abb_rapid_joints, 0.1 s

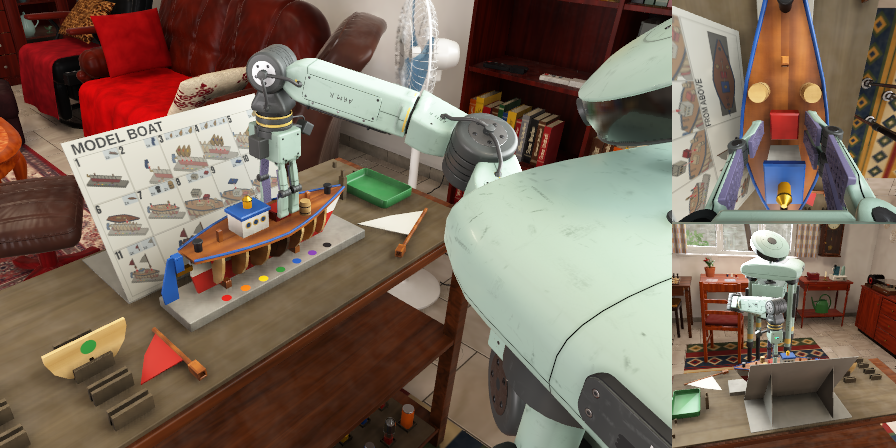R joints 23 112 -85 71 -70 101 117, 793 152 158, 0 0 -100, -91 -41 -1, 51. Torso joints 561. Base. Camera -100 396 653, 80 -33 -51, -37 -93 2
MoveAbsJ [23.3,112.3,-84.8,70.9,-70.2,101.4,116.7], vmax, fine, tool0;
g_MoveTo 51.4;
Set_torso [560.9];
Set_base [0.0,0.0,0.0];

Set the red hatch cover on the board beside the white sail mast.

MoveAbsJ [23.7,111.6,-85.2,72.2,-70.5,100.4,117.3], vmax, fine, tool0;
Set_base [0.0,-0.2,0.0];
